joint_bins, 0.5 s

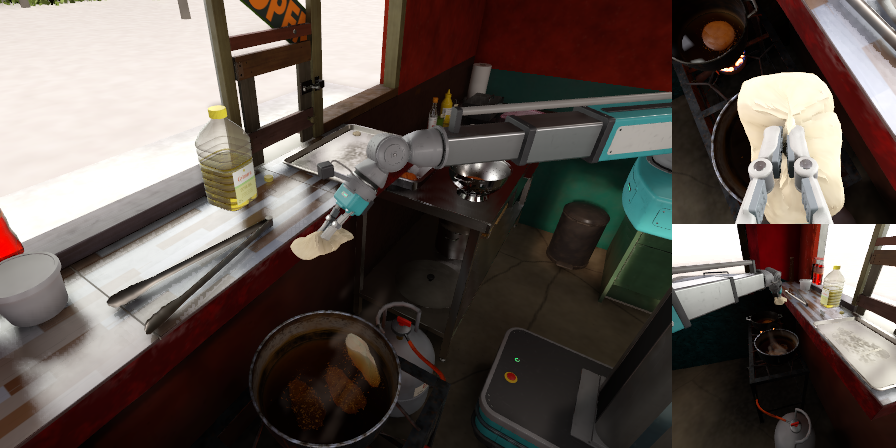R joints -47 144 144 16 -48 156, 630 688 1191, 30 63 -72, 91 -42 0, 2. Torso joints 830. Camera 271 1164 1628, 47 -67 -57, -82 -57 0

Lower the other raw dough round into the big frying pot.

100 142 142 120 117 135 17 128
